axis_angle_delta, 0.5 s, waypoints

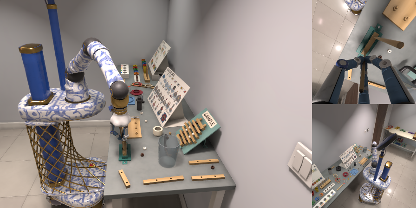R 355 -469 121, 2 9 -100, 100 3 2, 0, tips 0 -8 146, 7 4 146, -7 4 146. Base. Camera 384 -1266 701, 14 88 -45, 99 -13 5

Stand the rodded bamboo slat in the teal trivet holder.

position: 1.1 -0.1 -0.3; rotation: 0.03 1.00 0.00 7.9; gripper: 0.5; thumb: 0.0 1.4 -0.8; index: -1.9 -1.0 -1.4; middle: 1.7 -0.9 -1.2
base: 0.0 0.0 0.0
